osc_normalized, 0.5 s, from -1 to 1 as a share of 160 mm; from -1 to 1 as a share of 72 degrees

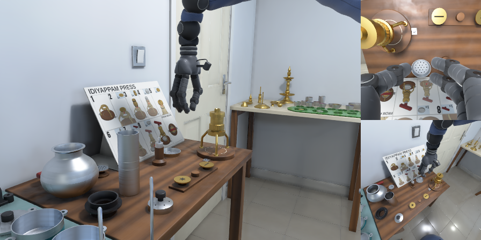R 716 -231 199, -1 0 -100, 4 100 0, 33, tips 0 -28 177, 15 27 178, -15 27 178. Base. Camera 183 575 355, 56 -80 -21, -82 -58 1

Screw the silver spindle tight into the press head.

[0.287, 0.506, -0.233, 0.003, -0.002, 0.646, 0.55, 0.000, 0.000, 0.000, 0.000, 0.000, 0.000, 0.000, 0.000, 0.000, 0.000, 0.000, 0.000]
